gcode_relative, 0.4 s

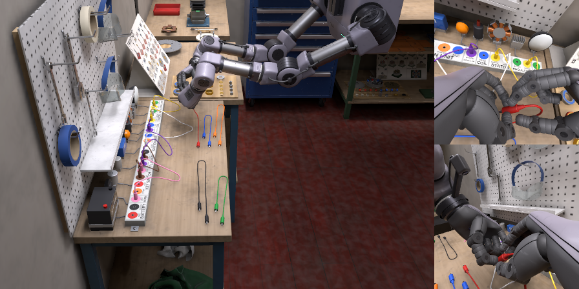R 677 -9 141, -7 75 -66, 89 35 30, 17, tips 15 31 124, 22 62 126, 5 62 126, -11 40 66, -27 38 60. L 674 4 117, -30 -72 -63, -86 -9 51, 1, tips 15 -35 108, 22 -56 109, 5 -45 63, -12 -43 56, -28 -40 51. Base. Camera 811 1647 1000, -12 -82 -56, -99 14 0

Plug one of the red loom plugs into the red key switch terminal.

T1 G91 G1 X0.6 Y1.2 Z-1.4 A0.0 B0.0 C0.0 S2.3
T1 M100 (thumb) 0.0 3.0 0.0
T1 M100 (index) -0.6 -6.8 -0.3
T1 M100 (middle) 0.0 -7.0 -0.3
T2 G91 G1 X0.0 Y0.0 Z0.0 A0.0 B0.0 C0.0 S0.0
